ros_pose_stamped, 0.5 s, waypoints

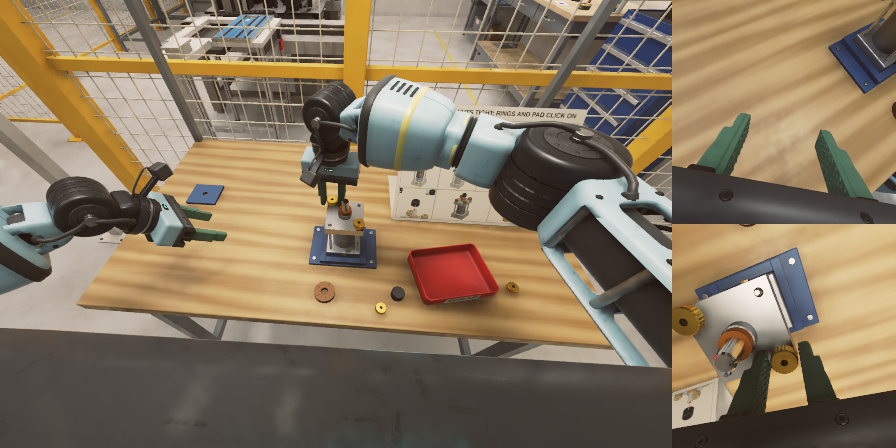R 530 35 145, 0 0 -100, 15 99 0, 29. L 455 294 125, 45 -45 -77, -71 -71 0, 64. Base. Camera 134 4 557, 62 3 -78, 6 -100 0
right_pose: {position: {x: 0.5296, y: 0.0350, z: 0.1448}, orientation: {x: 0.073, y: 0.997, z: -0.001, w: 0.002}}
right_gripper: {position: 0.0287}
left_pose: {position: {x: 0.4554, y: 0.2945, z: 0.1247}, orientation: {x: 0.869, y: -0.360, z: 0.314, w: 0.132}}
left_gripper: {position: 0.0643}
base: {forward: 0.0000, left: 0.0000, turn_left: 0.000}

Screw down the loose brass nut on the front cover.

right_pose: {position: {x: 0.5297, y: 0.0350, z: 0.1448}, orientation: {x: -0.306, y: 0.952, z: -0.001, w: 0.000}}
right_gripper: {position: 0.0165}
left_pose: {position: {x: 0.4557, y: 0.2945, z: 0.1250}, orientation: {x: 0.869, y: -0.360, z: 0.314, w: 0.132}}
